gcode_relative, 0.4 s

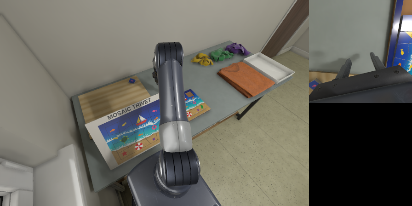R 603 -271 870, 5 -15 -99, -94 -34 0, 59. Base. Head -29 53. Camera 7 117 1590, 53 -29 -80, -48 -88 0

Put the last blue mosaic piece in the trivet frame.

G91 G1 X89.9 Y74.3 Z-1.6 A-5.5 B-2.2 C12.4 S59.1
